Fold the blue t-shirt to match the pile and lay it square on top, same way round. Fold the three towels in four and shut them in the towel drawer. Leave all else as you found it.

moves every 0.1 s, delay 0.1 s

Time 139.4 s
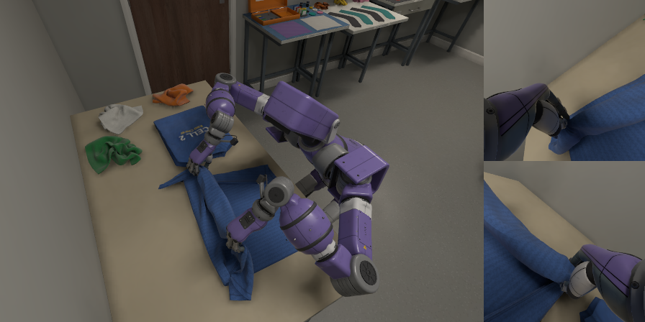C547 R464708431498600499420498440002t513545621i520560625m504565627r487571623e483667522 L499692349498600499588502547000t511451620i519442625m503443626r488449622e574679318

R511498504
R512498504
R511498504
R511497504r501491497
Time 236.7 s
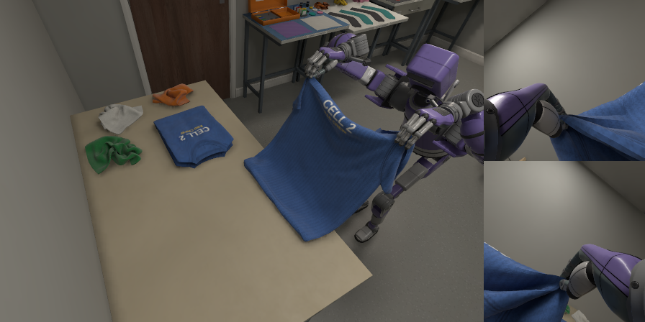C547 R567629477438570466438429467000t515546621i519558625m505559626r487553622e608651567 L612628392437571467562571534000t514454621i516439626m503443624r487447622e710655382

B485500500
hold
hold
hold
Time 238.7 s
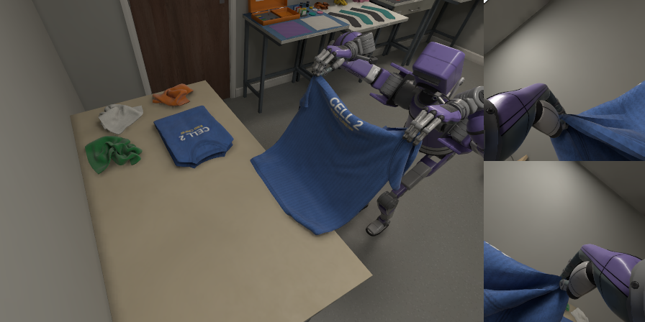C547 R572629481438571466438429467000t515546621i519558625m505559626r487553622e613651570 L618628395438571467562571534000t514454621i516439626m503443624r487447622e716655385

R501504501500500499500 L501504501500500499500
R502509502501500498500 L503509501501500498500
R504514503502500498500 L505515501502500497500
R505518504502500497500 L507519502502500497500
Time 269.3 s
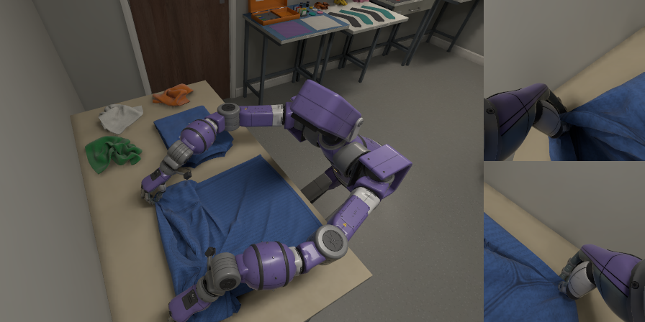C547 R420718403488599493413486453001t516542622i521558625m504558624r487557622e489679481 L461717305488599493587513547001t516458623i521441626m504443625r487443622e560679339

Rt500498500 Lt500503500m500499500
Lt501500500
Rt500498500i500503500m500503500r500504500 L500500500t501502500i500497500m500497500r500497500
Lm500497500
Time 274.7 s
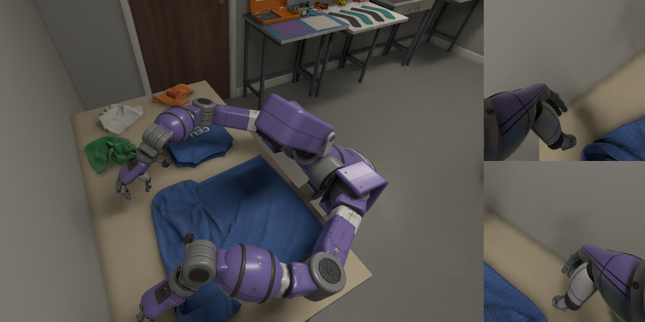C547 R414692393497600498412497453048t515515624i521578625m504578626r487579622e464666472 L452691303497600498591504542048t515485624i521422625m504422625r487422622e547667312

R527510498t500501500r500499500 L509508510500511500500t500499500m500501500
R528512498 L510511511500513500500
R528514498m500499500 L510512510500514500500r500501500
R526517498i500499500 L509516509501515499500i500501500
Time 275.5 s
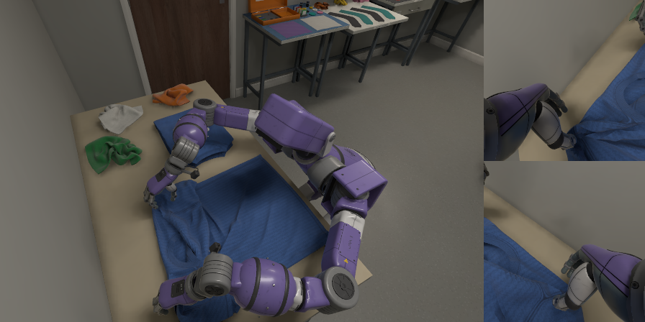C547 R434703391497600498412496453046t515516625i521578626m504577626r487578622e464671478 L459701310496600499600504507046t515484625i521422626m504423625r487422622e556675307

R509527500500500499500 L502527503501510500500e504511498
R505525500 L501526501501507499500
R503522500 L500522500500505500500
R502516500 L500517501500503500500
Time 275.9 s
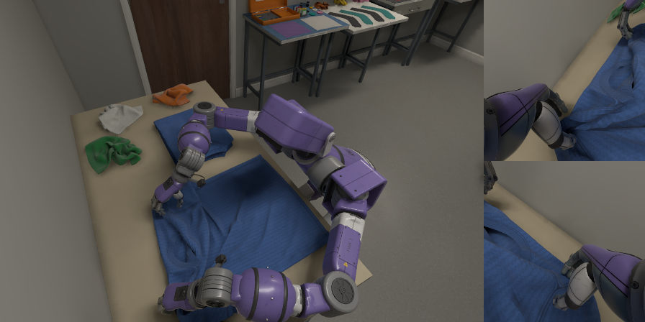C547 R438714391497600498412497453045t515517625i521577625m504577626r487577622e464676479 L460713311497600501600503491045t515483625i521423625m504423625r487422622e557680307

R501511500 L500512501500502500500
R500506500 L500507500
hold
hold
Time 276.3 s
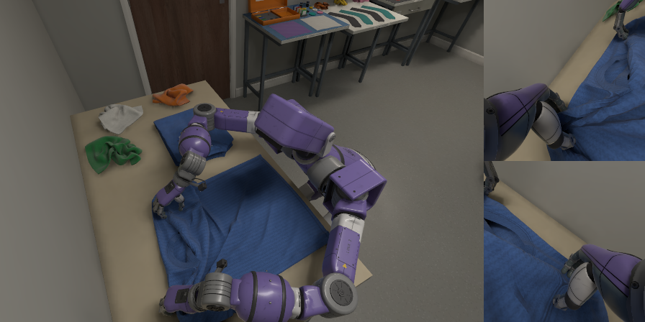C547 R438718391497600498412497453045t515517625i521577625m504577626r487577622e464678479 L459717312496600501599504488045t515483625i521423625m504423625r487422622e558683307

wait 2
Lt500499500r500505500
Lt501489498i500506499m500503499r500506500
Lt500498500i500502500m500502500r500502500
Lt500492499i500505500m500503500r500503500
Lt501484496i500509498m500506499r500504500
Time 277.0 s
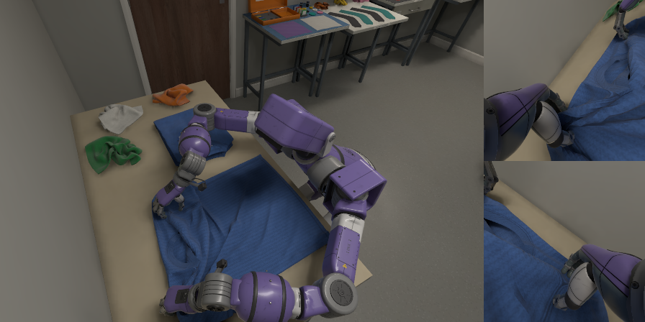C547 R438718391497600498412497453045t515517625i521577625m504577626r487577622e464678479 L460717311496600501599504488037t515478624i521426625m504425625r487427622e558683307

Lt500500501i500502500m500503500r500501500
Lt500494499i500504500m500503500r500504500
Lt499509502i500496501m500499501r500499500
Lt500503501i500498501r500502500
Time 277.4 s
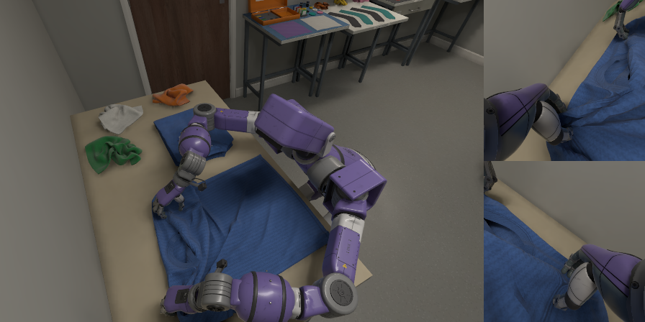C547 R438718391497600498412497453045t515517625i521577625m504577626r487577622e464678479 L460717311496600501599504488026t515471623i521431625m504429625r487430622e558683307

Lt500498500i500501500m500501500r500504500
Lt500499500i500501500m500502500r500503500
Lt500499500i500504500m500505500r500502500
Lt500495499i500503500m500502500r500502500
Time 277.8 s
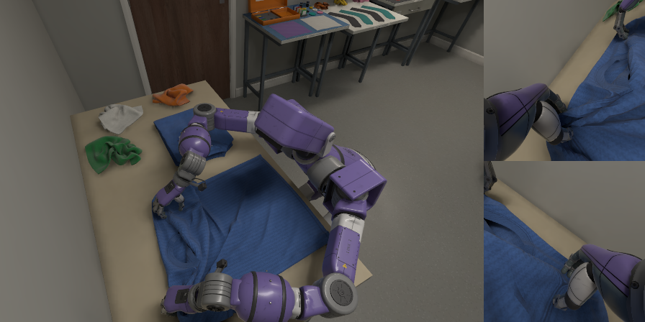C547 R438718391497600498412497453045t515517625i521577625m504577626r487577622e464678479 L459717311496600501599504488025t515471624i521432625m504430625r487434622e558683307

Lt502480494i499511497m500505498
Lt500498500i500502500m500501500
Lt500496499i500504499m500503499r500504500
Lt501490496i500508498m500506499r500504500
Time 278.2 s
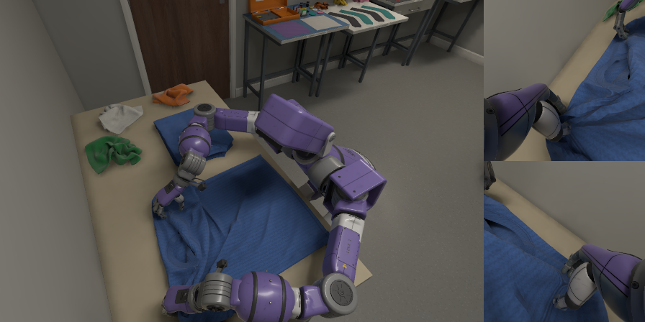C547 R438718391497600498412497453045t515517625i521577625m504577626r487577622e464678479 L459717311496600501599504488008t516460621i521439624m504435624r487435622e558683307

Lt503474488i499517494m500510497r500504500
Lt503475488i499515494m500510497
Lt503476488i499516494m501508498r500503500
Lt504475487i500518493r500503500
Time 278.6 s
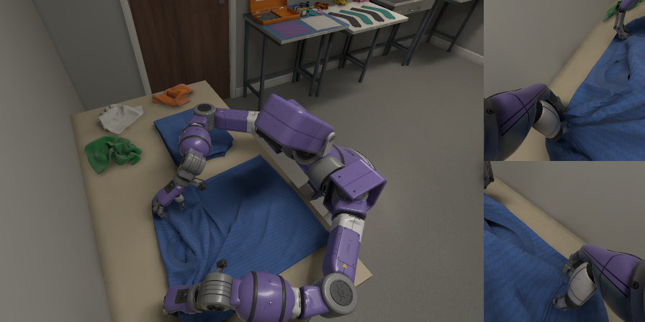C547 R438718391497600498412497453045t515517625i521577625m504577626r487577622e464678479 L459717311496600501599504488001t516457621i520441624m504441623r487440622e558683307

Lt504475486i500519492m501508497r500503500
Lt504474486i500520492m500510497r500503500
Lt503473485m500510496
Li499521492r500502500
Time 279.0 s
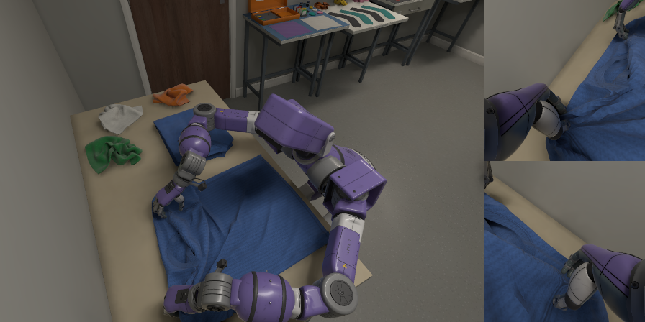C547 R438718391497600498412497453045t515517625i521577625m504577626r487577622e464678479 L459717311496600501599504488000t517457621i522441624m504442624r487444622e558683307

Lt503472484m500511495r500502500
Li496521491
Lt502471484r500502500
Lt503471484i497522490
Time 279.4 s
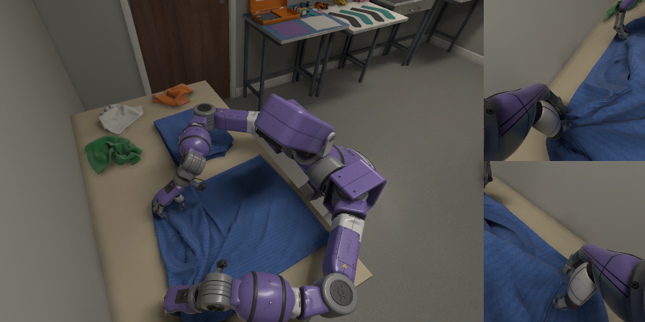C547 R438718391497600498412497453045t515517625i521577625m504577626r487577622e464678479 L459717311496600501599504488000t516456621i519441625m503445624r487446622e558683307

hold
Lm501509496
Lt503472484i496523490r500501500
Lm501508497
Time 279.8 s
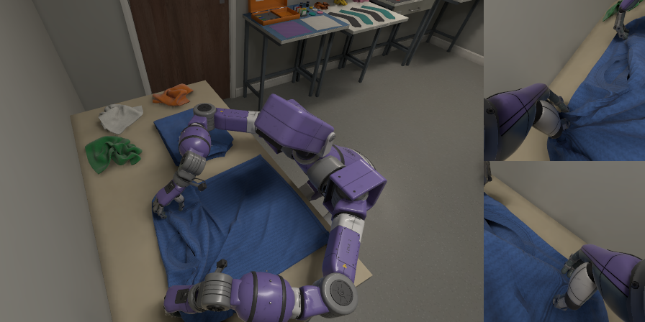C547 R438718391497600498412497453045t515517625i521577625m504577626r487577622e464678479 L459717311496600501599504488000t517455621i525442625m503446623r487447622e558683307

hold
Li499524489
Lt505472484i501525489r500501500
Lm501509496
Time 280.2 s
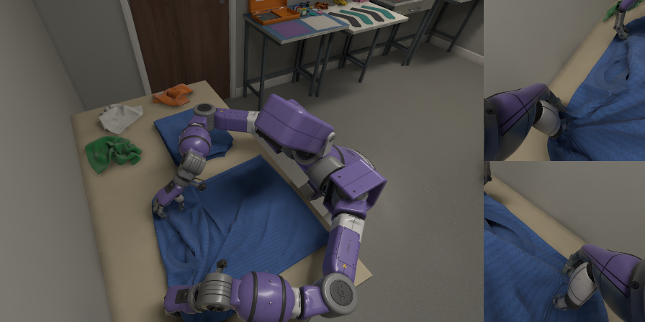C547 R438718391497600498412497453045t515517625i521577625m504577626r487577622e464678479 L459717311496600501599504488000t517454621i522441626m503447624r487448622e558683307

hold
Lt504472484i499526488r500501499
R500501500
R500502500
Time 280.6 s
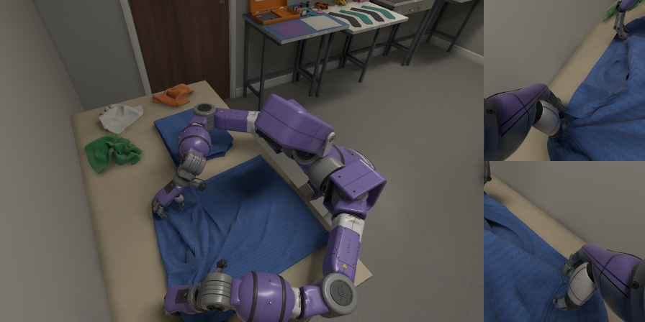C547 R438718391497600498412497453045t515517625i521577625m504577626r487577622e464678479 L459717311496600501599504488000t516454621i522441626m503447624r487450621e558683307

Lt504471483m502508496
R500502500 Lr500501500
R500502500
R500502500
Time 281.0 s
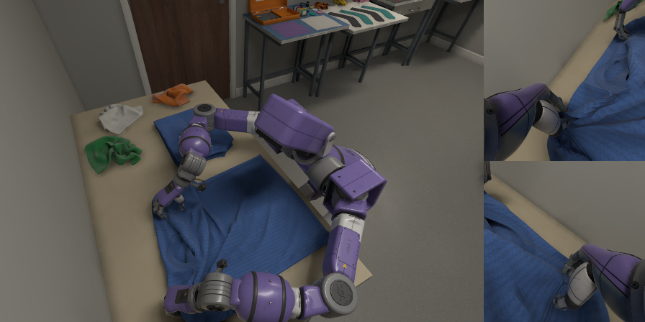C547 R438719391497600498412497453045t515517625i521577625m504577626r487577622e464678479 L459717311496600501599504488000t517453621i524442626m504447624r487450621e558683307

R500502500 Lm501509495
R500502500t500502500i500498500m500497500r500498500
R500502500t500511498i500494499m500496499r500494500
R500502500t501523495i500488498m501493498
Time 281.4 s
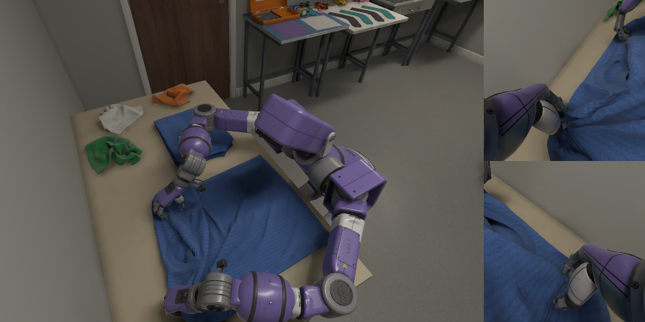C547 R438720391497600498412497453045t515517625i521576625m504577626r487577622e464679479 L460717311496600501599504488000t517453621i524442626m505447624r487451621e558683307

R500502500t502527493i500485497m501492498r500495500
Rt501514497i500491499m500494499r500495500
Rt500500501i500497500r500494500
R500501500t499493503i500500501m500498501r500494500
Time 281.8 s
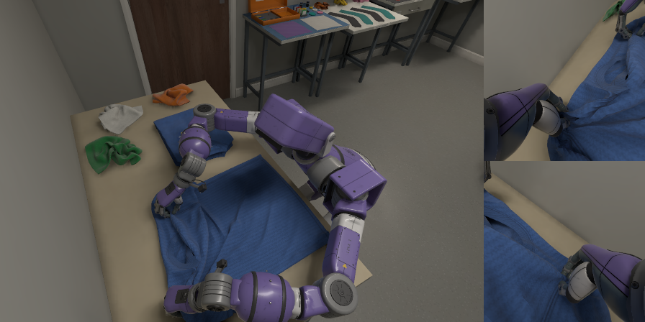C547 R438720391497600498412497453008t517542619i521563623m504567623r487569622e464679479 L460717311496600501599504488000t517453621i524442626m505447624r487451621e558683307

Rt499493503i500501501r500495500
Rt499494502
Rr500497500
R500502500t500497501i500502501m500499501
Rt500495501i500504501m500501501r500502500
